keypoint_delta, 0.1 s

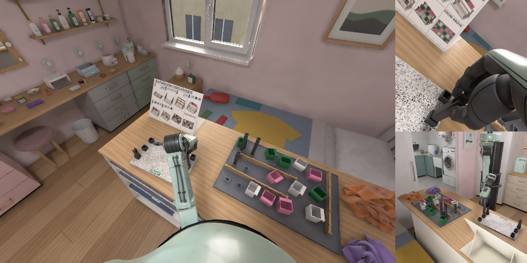R -59 683 485, -1 100 0, 38 0 93, 15, tips 20 38 149, 30 73 150, 8 72 150, -13 51 68. Base. Camera 844, 0 73 68, 100 0 0

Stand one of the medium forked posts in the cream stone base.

R500504500506500514494500486t500513496i499494498m499492497r500499501
